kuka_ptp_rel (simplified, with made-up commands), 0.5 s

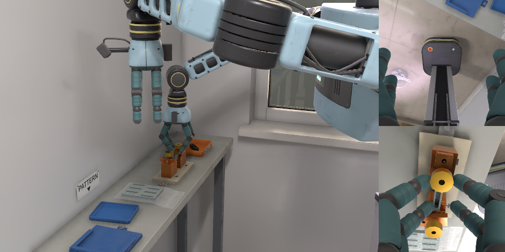R joints 47 83 -73 85 87 -64 -163, 397 -526 85, 0 0 -100, -97 26 0, 22, tips 19 -19 132, 19 19 132, -19 18 131, -19 -18 131. L joints 103 13 -88 78 -79 97 -23, 485 2 360, 0 0 -100, 0 -100 0, 112, tips 19 66 131, 19 -66 131, -19 -66 131, -19 66 131. Torso joints 788. Base. Camera 478 938 618, -8 -95 -30, -100 8 1

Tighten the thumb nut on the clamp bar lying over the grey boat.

R: PTP_REL {A1 -0.09, A2 0.20, A3 0.12, A4 0.52, A5 -0.23, A6 0.05, A7 -0.05}
R: GRIP(3.3)
R: SET_thumb({thumb_x 0.2, thumb_y 18.1, thumb_z -10.0})
R: SET_index({index_x 0.0, index_y -33.8, index_z -17.2})
R: SET_middle({middle_x 0.0, middle_y -28.5, middle_z -15.0})
R: SET_ring({ring_x 0.0, ring_y 27.1, ring_z -15.0})
L: PTP_REL {A1 0.01, A2 0.19, A3 0.02, A4 0.23, A5 0.01, A6 -0.02, A7 0.05}
